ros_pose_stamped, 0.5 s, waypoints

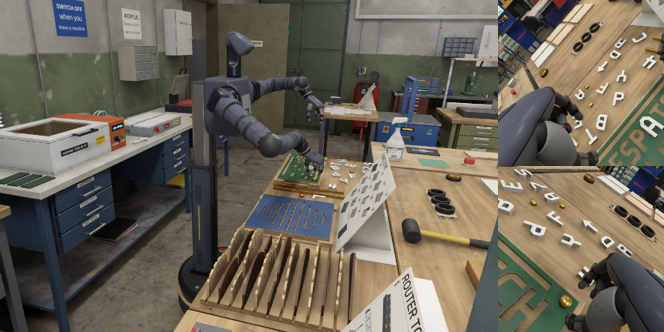R 473 3 71, -1 19 -98, 97 26 4, 24, tips 15 20 125, 15 74 126, 6 44 74, -10 40 66, -22 39 60. L 425 292 273, 0 0 -100, -95 30 0, 31, tips 15 -15 125, 15 -79 126, 6 -44 74, -10 -40 66, -22 -39 60. Base. Camera 620 -1650 653, -27 91 -32, 96 29 2
right_pose: {position: {x: 0.4733, y: 0.0031, z: 0.0706}, orientation: {x: -0.605, y: -0.791, z: -0.071, w: 0.063}}
right_gripper: {position: 0.0238}
right_thumb: {thumb_x: 0.0148, thumb_y: 0.0200, thumb_z: 0.1249}
right_index: {index_x: 0.0148, index_y: 0.0736, index_z: 0.1255}
right_middle: {middle_x: 0.0062, middle_y: 0.0440, middle_z: 0.0744}
right_ring: {ring_x: -0.0096, ring_y: 0.0404, ring_z: 0.0659}
right_little: {little_x: -0.0217, little_y: 0.0391, little_z: 0.0595}
left_pose: {position: {x: 0.4252, y: 0.2922, z: 0.2726}, orientation: {x: 0.592, y: -0.806, z: 0.003, w: 0.000}}
left_gripper: {position: 0.0311}
left_thumb: {thumb_x: 0.0150, thumb_y: -0.0152, thumb_z: 0.1245}
left_index: {index_x: 0.0149, index_y: -0.0788, index_z: 0.1258}
left_middle: {middle_x: 0.0064, middle_y: -0.0437, middle_z: 0.0738}
left_ring: {ring_x: -0.0098, ring_y: -0.0400, ring_z: 0.0658}
left_little: {little_x: -0.0215, little_y: -0.0387, little_z: 0.0596}
base: {forward: 0.0000, left: 0.0000, turn_left: 0.000}

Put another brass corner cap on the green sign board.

right_pose: {position: {x: 0.4414, y: -0.1452, z: 0.0575}, orientation: {x: -0.482, y: -0.876, z: -0.022, w: -0.002}}
right_gripper: {position: 0.0254}
right_thumb: {thumb_x: 0.0149, thumb_y: 0.0193, thumb_z: 0.1249}
right_index: {index_x: 0.0151, index_y: 0.0750, index_z: 0.1255}
right_middle: {middle_x: 0.0061, middle_y: 0.0440, middle_z: 0.0745}
right_ring: {ring_x: -0.0097, ring_y: 0.0404, ring_z: 0.0660}
right_little: {little_x: -0.0215, little_y: 0.0392, little_z: 0.0591}
left_pose: {position: {x: 0.4249, y: 0.2916, z: 0.2729}, orientation: {x: 0.592, y: -0.806, z: 0.002, w: 0.000}}
left_thumb: {thumb_x: 0.0151, thumb_y: -0.0153, thumb_z: 0.1245}
left_middle: {middle_x: 0.0064, middle_y: -0.0437, middle_z: 0.0739}
left_ring: {ring_x: -0.0098, ring_y: -0.0400, ring_z: 0.0657}
left_little: {little_x: -0.0213, little_y: -0.0387, little_z: 0.0596}
